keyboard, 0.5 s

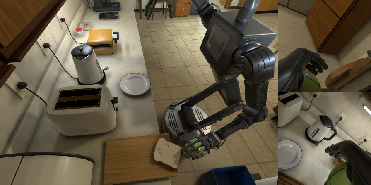R 102 264 712, 0 100 0, -99 0 -10, 96, tips 15 -12 123, 21 106 124, 4 106 125, -13 107 122, -28 104 102. L 197 616 178, -88 14 -46, 12 99 7, 41, tips 15 -19 124, 21 -74 125, 4 -75 125, -13 -76 122, -27 -78 109. Camera 636, 0 77 64, 100 -1 0

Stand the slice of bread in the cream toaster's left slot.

L> a20 f1 s10 k1 q1 j2
